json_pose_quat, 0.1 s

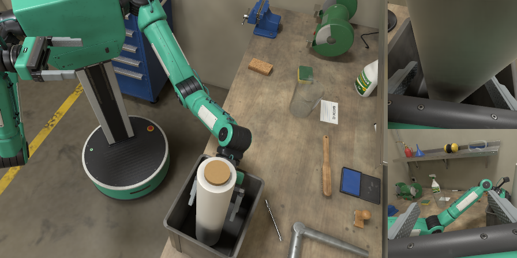R 456 -28 551, 33 94 -7, 95 -32 3, 110. L 858 174 255, 57 -59 -58, -72 -70 0, 110. Camera 1084 18 1046, -51 23 -83, 41 91 0
{"right": {"position": [0.456, -0.028, 0.551], "rotation": [0.388, -0.591, -0.433, -0.560], "gripper": 0.110}, "left": {"position": [0.858, 0.174, 0.255], "rotation": [0.180, 0.818, -0.346, 0.423], "gripper": 0.110}}

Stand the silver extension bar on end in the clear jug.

{"right": {"position": [0.455, -0.028, 0.551], "rotation": [0.388, -0.590, -0.433, -0.561]}, "left": {"position": [0.854, 0.176, 0.259]}}
